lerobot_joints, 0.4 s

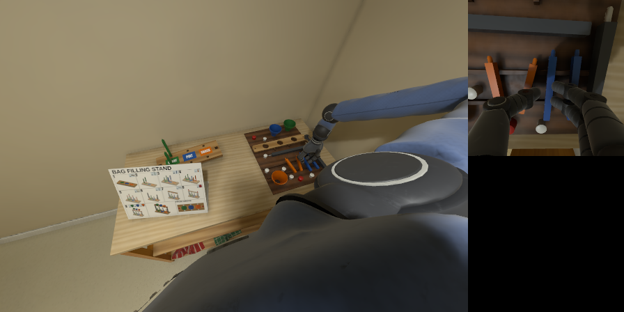R joints 46 96 -86 109 -52 -10 -153, 373 -741 49, -2 -3 -100, -29 -96 3, 18, tips 0 -21 177, 15 20 178, -15 20 178. Torso joints 920. Base. Head -31 53. Camera 116 -50 867, 51 -31 -80, -52 -85 0
{"j1.pos": 46.3, "j2.pos": 96.1, "j3.pos": -86.1, "j4.pos": 108.9, "j5.pos": -52.1, "j6.pos": -9.6, "j7.pos": -152.7, "grip.pos": 12, "thumb_x.pos": 0.0, "thumb_y.pos": -21.1, "thumb_z.pos": 176.7, "index_x.pos": 15.2, "index_y.pos": 19.6, "index_z.pos": 178.3, "middle_x.pos": -15.2, "middle_y.pos": 19.8, "middle_z.pos": 177.9, "t1.pos": 919.6, "forward.pos": 0.0, "left.pos": 0.0, "turn_left.pos": 0.0, "pan.pos": -31.4, "tilt.pos": 52.9}

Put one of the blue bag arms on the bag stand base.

{"j1.pos": 45.7, "j2.pos": 96.2, "j3.pos": -86.6, "j4.pos": 108.3, "j5.pos": -50.6, "j6.pos": -9.7, "j7.pos": -153.0, "grip.pos": 12, "thumb_x.pos": 0.0, "thumb_y.pos": -21.2, "thumb_z.pos": 177.1, "index_x.pos": 15.2, "index_y.pos": 20.3, "index_z.pos": 178.1, "middle_x.pos": -15.2, "middle_y.pos": 19.5, "middle_z.pos": 178.4, "t1.pos": 919.5, "forward.pos": 0.0, "left.pos": 0.0, "turn_left.pos": 0.0, "pan.pos": -31.4, "tilt.pos": 52.9}
